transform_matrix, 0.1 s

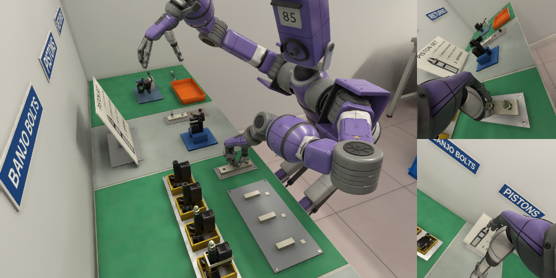R 586 -121 1182, 0 0 -100, 100 0 0, 96, tips 15 -12 123, 21 106 124, 4 106 125, -13 107 122. L 408 58 838, 12 7 -99, -52 86 0, 10, tips 15 -34 125, 24 -60 126, 7 -57 125, -10 -40 66. Base. Camera 733 726 1491, -26 -76 -59, -94 35 -4
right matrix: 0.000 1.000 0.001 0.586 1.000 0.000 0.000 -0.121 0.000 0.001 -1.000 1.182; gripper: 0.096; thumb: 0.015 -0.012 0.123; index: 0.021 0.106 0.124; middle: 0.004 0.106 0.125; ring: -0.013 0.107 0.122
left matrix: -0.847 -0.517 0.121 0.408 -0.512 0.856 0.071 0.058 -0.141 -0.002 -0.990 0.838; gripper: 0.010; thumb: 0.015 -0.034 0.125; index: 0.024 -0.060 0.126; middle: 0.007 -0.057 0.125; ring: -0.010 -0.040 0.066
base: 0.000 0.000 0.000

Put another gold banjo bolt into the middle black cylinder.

left matrix: -0.848 -0.517 0.121 0.408 -0.512 0.856 0.071 0.058 -0.140 -0.002 -0.990 0.838; gripper: 0.000; thumb: 0.017 -0.050 0.120; index: 0.023 -0.055 0.124; middle: 0.005 -0.052 0.123; ring: -0.010 -0.040 0.063
